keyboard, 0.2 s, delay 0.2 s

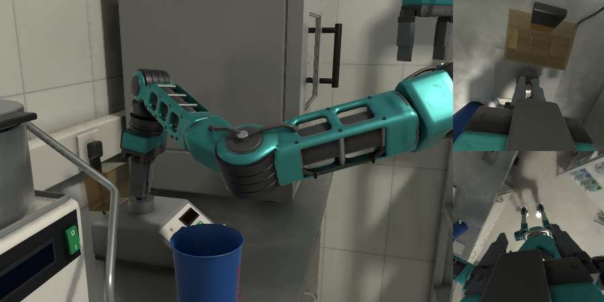R 396 46 913, 0 100 0, 89 0 46, 94. L -173 302 834, -16 98 6, 30 0 95, 15. Camera 433, 0 26 97, 100 0 0

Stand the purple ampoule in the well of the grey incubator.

L> z15
